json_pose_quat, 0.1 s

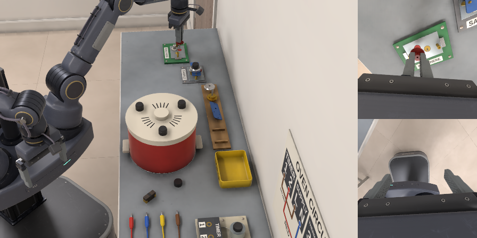R 357 -120 183, 0 0 -100, 0 -100 0, 110. L 124 750 70, 0 0 -100, 26 -97 0, 10. Base. Camera 1182 -566 1164, -46 57 -68, 78 63 0
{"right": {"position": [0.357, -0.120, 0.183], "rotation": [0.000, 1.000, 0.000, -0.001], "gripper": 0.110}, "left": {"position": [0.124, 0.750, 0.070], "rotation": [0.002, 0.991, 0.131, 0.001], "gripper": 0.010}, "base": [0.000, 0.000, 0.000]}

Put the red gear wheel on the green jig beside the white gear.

{"left": {"position": [0.124, 0.750, 0.068], "rotation": [0.000, 0.991, 0.132, 0.001], "gripper": 0.007}}
